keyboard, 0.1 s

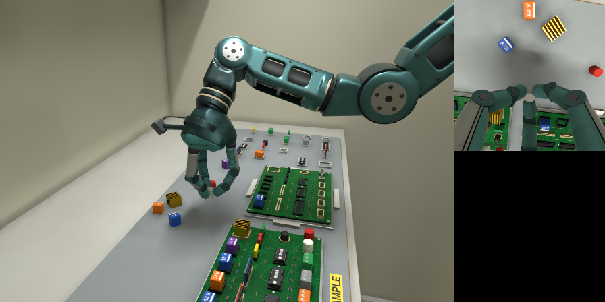R -34 314 572, -1 100 0, 61 0 79, 11, tips 0 -13 152, 12 7 152, -12 7 152. Base. Camera 388, 0 38 92, 100 0 0

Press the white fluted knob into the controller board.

> d19 r2 w9 e5 x11 thumb 0 2 -1 index -1 -1 -1 middle 2 -1 -1
